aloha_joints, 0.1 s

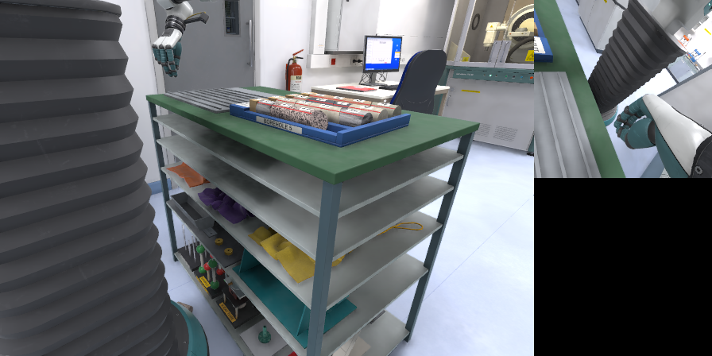R joints -6 72 103 106 -100 -107, 272 -431 987, 0 0 -100, -54 84 0, 0, tips 16 46 122, 25 54 125, 6 50 125, -10 41 61, -22 40 55. Torso joints 453. Base. Camera -706 19 1060, 68 -61 -41, -67 -75 1
[-0.105, 1.249, 1.802, 1.845, -1.752, -1.867, 0.00, 0.016, 0.046, 0.122, 0.025, 0.054, 0.125, 0.006, 0.050, 0.125, -0.010, 0.041, 0.061, -0.022, 0.040, 0.055, 0.453, 0.000, 0.000, 0.000]

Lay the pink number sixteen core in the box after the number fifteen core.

[-0.079, 1.206, 1.800, 1.820, -1.764, -1.867, 0.00, 0.016, 0.040, 0.123, 0.024, 0.056, 0.126, 0.005, 0.055, 0.126, -0.010, 0.041, 0.061, -0.021, 0.040, 0.055, 0.453, 0.000, 0.000, 0.001]
